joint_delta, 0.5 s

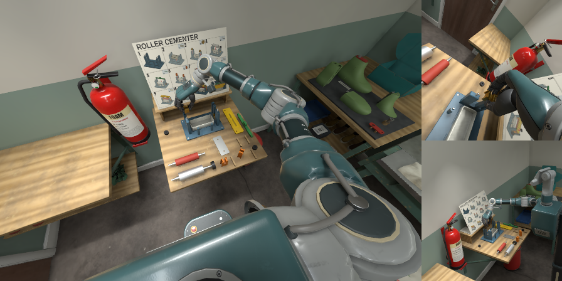R joints 65 32 -65 67 104 -71 -66, 614 -67 179, 1 9 -100, 2 100 9, 18, tips 14 31 124, 21 63 125, 4 63 125, -12 58 121, -27 60 109. Torso joints 804. Base. Head -19 59. Camera 119 -25 689, 48 -16 -86, -32 -95 0

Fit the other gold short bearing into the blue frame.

R485459500435498496441485t501509498i499496499m500496500r500500500l500500500 B500500500
